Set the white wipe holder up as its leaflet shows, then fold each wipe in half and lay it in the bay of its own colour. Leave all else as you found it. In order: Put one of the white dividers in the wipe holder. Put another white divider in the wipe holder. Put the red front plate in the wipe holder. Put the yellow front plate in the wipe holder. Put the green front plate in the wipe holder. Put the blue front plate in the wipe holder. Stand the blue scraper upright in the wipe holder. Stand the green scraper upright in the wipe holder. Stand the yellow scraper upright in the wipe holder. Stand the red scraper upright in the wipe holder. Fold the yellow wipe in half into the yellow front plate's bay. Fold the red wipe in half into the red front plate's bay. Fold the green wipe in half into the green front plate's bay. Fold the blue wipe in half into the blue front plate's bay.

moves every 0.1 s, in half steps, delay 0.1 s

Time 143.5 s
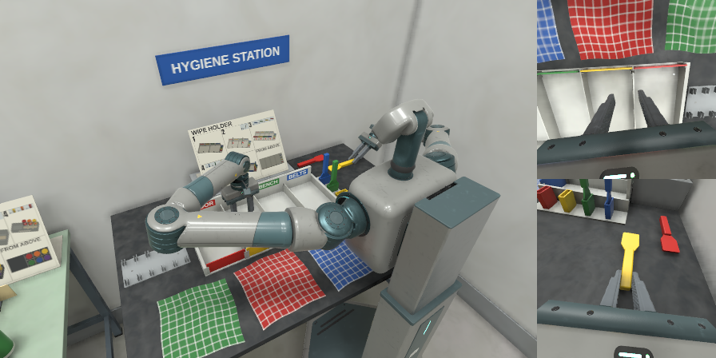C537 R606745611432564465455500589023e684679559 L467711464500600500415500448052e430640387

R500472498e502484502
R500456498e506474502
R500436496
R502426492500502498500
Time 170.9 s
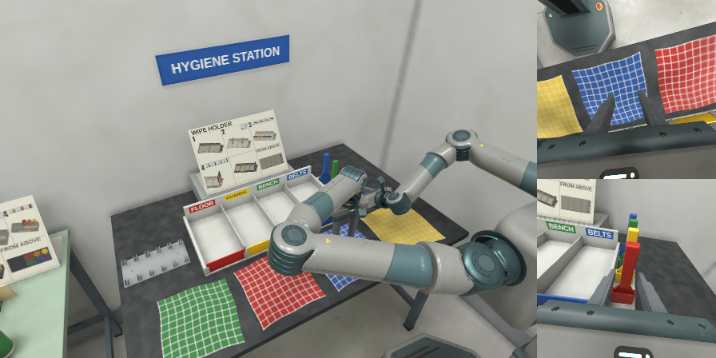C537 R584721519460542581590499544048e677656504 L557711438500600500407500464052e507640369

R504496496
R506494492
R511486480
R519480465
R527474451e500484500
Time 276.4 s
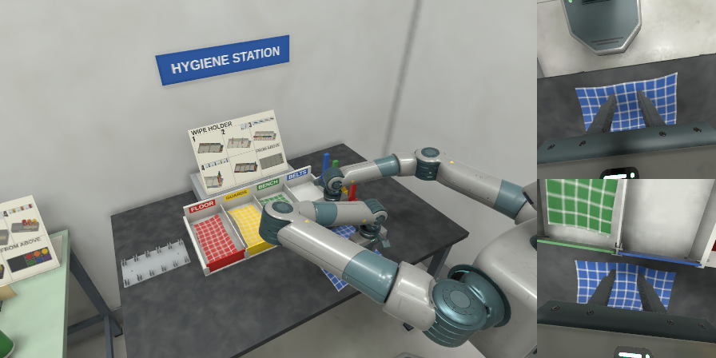C537 R553740477500600500590500545048e637659479 L576740431500600500411500455047e501649399

R506530498 L504524498
R506532498 L506528498
R506528498 L504526498
R504520500 L504524498
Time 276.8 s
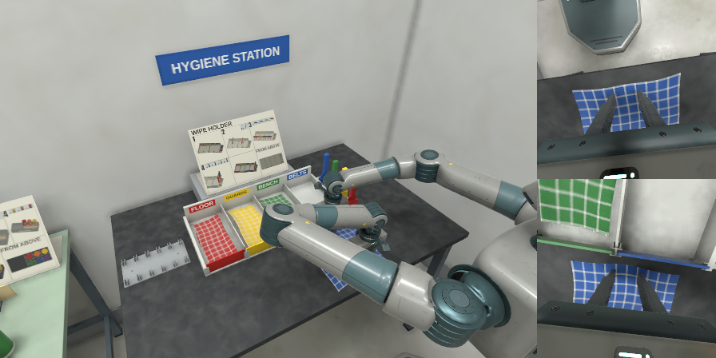C537 R553745477500600500589500545048e637662479 L576744431500600500410500456047e501652400

L502518498
R502506500 L502512498
L502506500
L502504500
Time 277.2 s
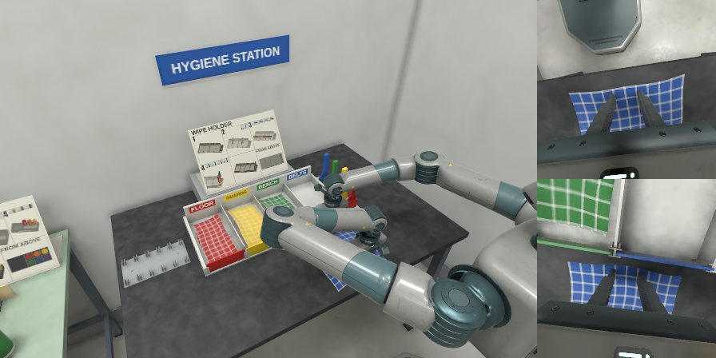C537 R553747477500600500589500545048e637664479 L576747431500600500410500456047e502655401

hold
hold
R502502500500500500496 L502502500500500500496
hold
R502502498500500500497 L502502500500500500497
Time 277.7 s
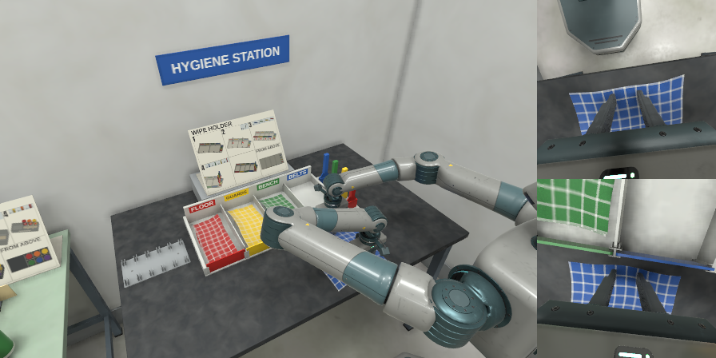C537 R553747477500600500589500545044e637664479 L576747431500600500410500456044e502655401

hold
R502502498500500500496 L502502500500500500496
hold
R504502500500500500497 L502502500500500500497
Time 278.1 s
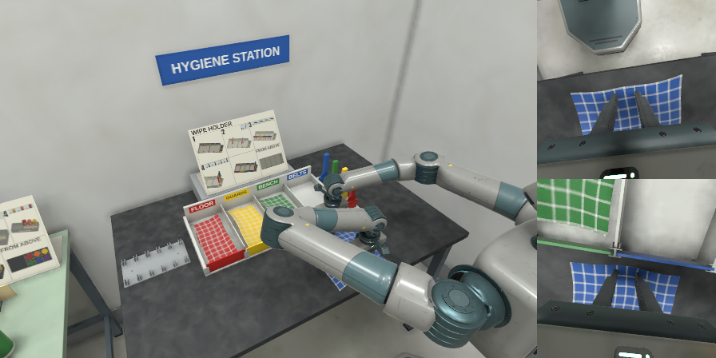C537 R553747477500600500589500545038e637664479 L576747431500600500410500456038e502655401

hold
R504502500500500500496 L502502500500500500496
hold
R502502498500500500494 L502502500500500500494
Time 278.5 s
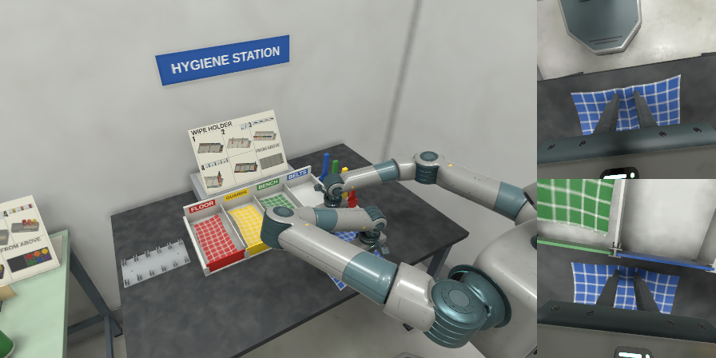C537 R553747477500600500589500545032e637664479 L576747431500600500410500456031e502655401

hold
R502502498500500500497 L502502500500500500497
hold
R504502500498500500496 L502502498500500502496
